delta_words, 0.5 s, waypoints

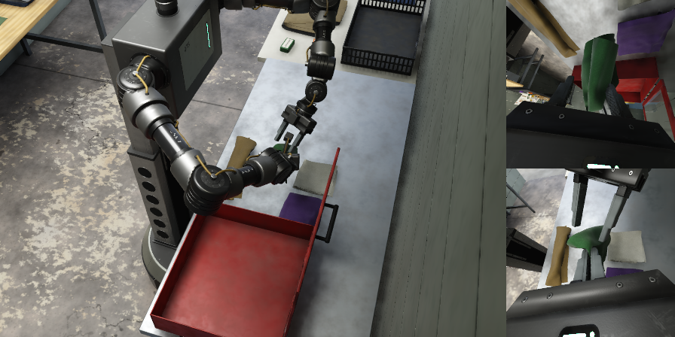R 63 1318 1144, 6 64 77, 100 0 -8, 4. L 75 1323 1206, -49 76 -42, 65 0 -76, 60. Base. Camera 1545, -2 77 64, 100 3 0

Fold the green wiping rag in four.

R right 0 tipaway 0 L left 16 down 25 near 14 tipaway 0 B500500500
